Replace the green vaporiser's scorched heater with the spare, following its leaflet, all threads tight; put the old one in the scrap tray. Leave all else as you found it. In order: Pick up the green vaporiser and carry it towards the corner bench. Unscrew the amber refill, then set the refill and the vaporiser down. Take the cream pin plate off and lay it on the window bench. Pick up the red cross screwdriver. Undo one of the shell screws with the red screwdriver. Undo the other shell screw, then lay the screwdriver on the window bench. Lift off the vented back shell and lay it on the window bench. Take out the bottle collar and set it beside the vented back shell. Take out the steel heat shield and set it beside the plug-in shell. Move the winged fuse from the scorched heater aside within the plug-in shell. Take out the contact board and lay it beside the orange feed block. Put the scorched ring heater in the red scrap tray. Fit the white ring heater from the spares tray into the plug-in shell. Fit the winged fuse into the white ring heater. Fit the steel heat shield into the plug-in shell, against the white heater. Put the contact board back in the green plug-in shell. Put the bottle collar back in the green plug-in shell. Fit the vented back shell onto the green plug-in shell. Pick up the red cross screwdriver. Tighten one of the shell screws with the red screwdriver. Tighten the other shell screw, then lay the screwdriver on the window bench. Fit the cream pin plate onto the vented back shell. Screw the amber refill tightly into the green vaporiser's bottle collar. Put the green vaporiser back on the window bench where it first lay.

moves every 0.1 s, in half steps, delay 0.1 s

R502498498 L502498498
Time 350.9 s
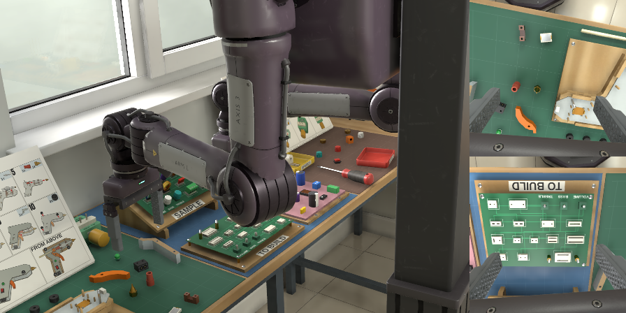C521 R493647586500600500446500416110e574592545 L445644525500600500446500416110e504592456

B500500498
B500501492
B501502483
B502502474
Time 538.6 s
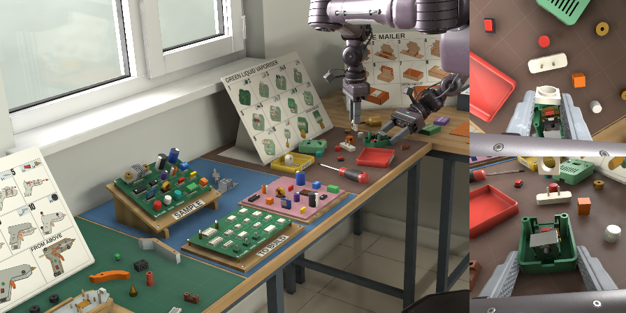C521 R611682746419545462458501591065e713588763 L581663736500600499496501600029e555564672

L421512478502544500500
L441526484500540500500
L465540491500534500500
L484546495500522500500
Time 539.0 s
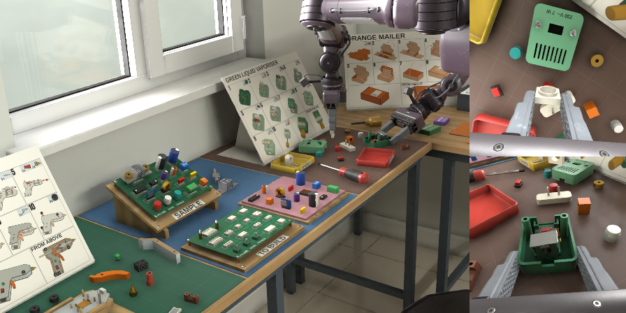C521 R611682746419545462458501591065e713588763 L566668733501600500528500596029e552564669

L496544496
L500534498502502502500
L500524498
L496514500
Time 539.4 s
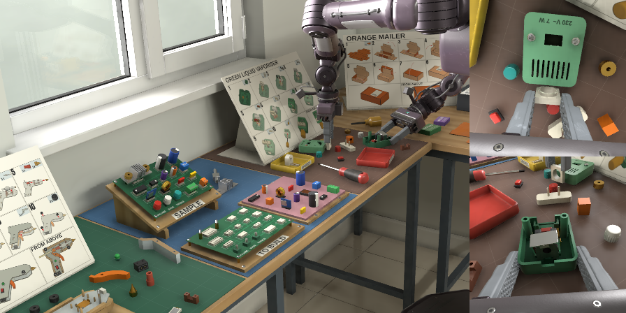C521 R611682746419545462458501591065e713588763 L564677733500600500534500594029e553569670

L494506500500500500511
hold
hold
hold
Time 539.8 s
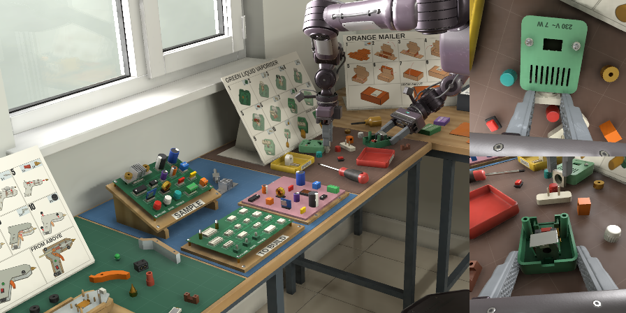C521 R611682746419545462458501591065e713588763 L563678733500600500535500594038e554569670

hold
hold
L500484498
L500468498
L506458498500492500500e496478498
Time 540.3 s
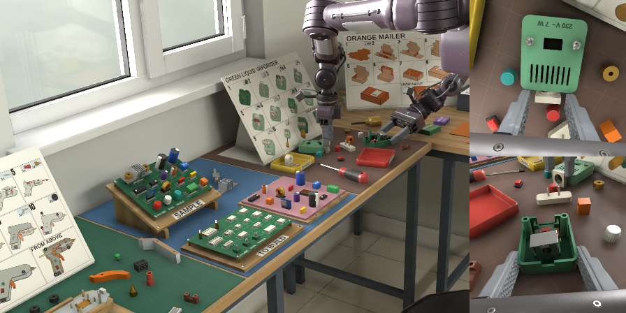C521 R611682746419545462458501591065e713588763 L564677733500600500535500594040e553568670

L520456502500482498500e500476504
L547466510500472500500e511492517
L575482518500466500500e522510526
L589492521500464500500e531518536
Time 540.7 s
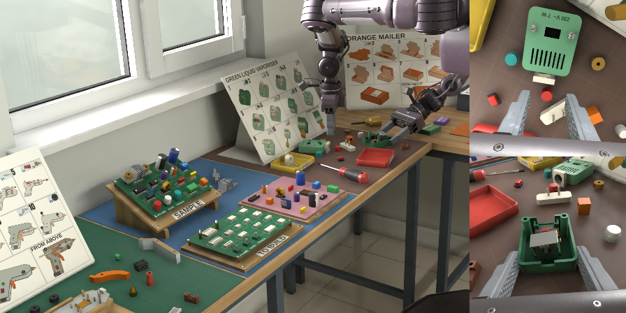C521 R611682746419545462458501591065e713588763 L571668735500600500519500598040e554565672

L591494523500462500500
L593496521500462500500
L591496521500462500500
L587498521500464500500
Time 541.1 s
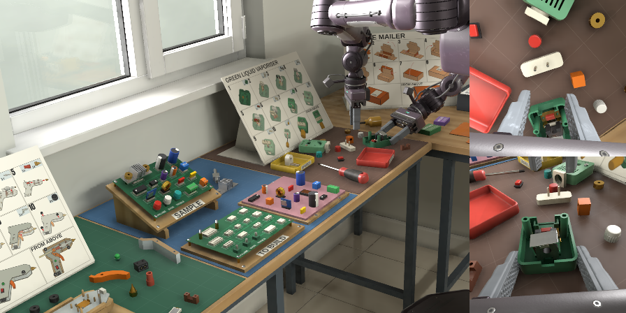C521 R611682746419545462458501591065e713588763 L591667740500600500490500599040e563569680

L581500520500466500500
L567512515500468500500
L547526510500474500500
L526536504500482500500
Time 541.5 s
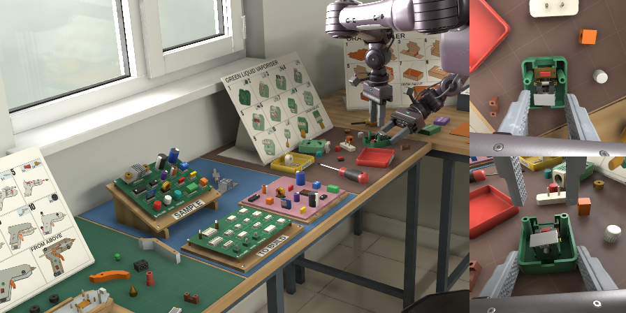C521 R611682746419545462458501591065e713588763 L608669745500600500465500594040e573575687

L506540500500488500500
L498534498
L500526496
L500512496
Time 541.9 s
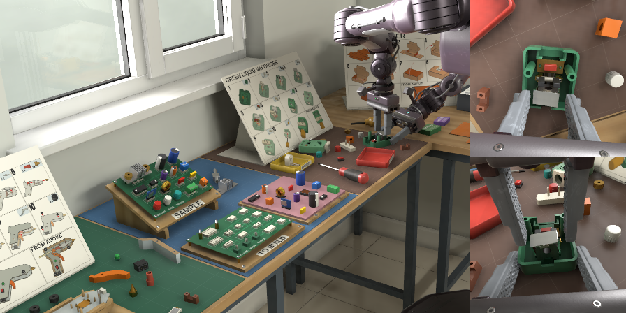C521 R611682746419545462458501591065e713588763 L610677745500600499458501591040e575579687

hold
hold
L498500498502500500460
hold
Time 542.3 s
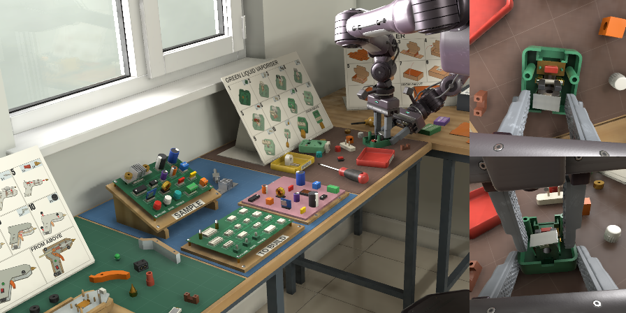C521 R611682746419545462458501591065e713588763 L610679745500600500458500591040e576580687

hold
hold
hold
L500498498
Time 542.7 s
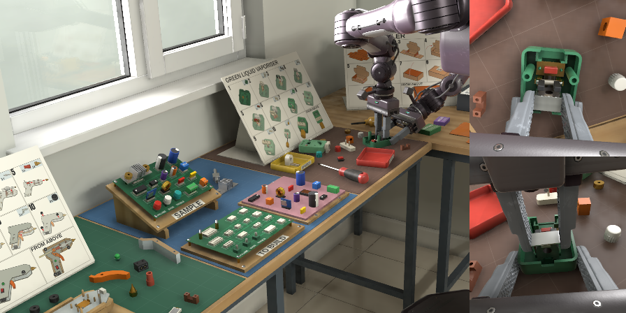C521 R611682746419545462458501591065e713588763 L610679745500600500458500591030e575580687

L500494498
L500488498
L500478498
L500470496e496480504
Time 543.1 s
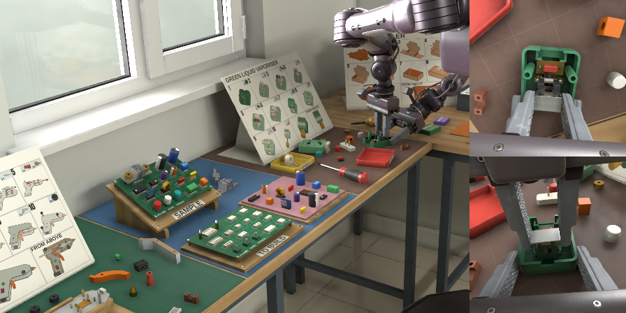C521 R611682746419545462458501591065e713588763 L610676745500600500458500591030e575578687

L498466496
L498468498
L500476498
L500488498
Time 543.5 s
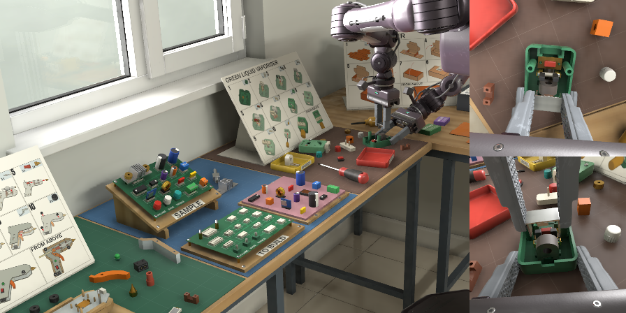C521 R611682746419545462458501591065e713588763 L610670745500600500458500591030e573574687

hold
hold
hold
L481490489
L460484477
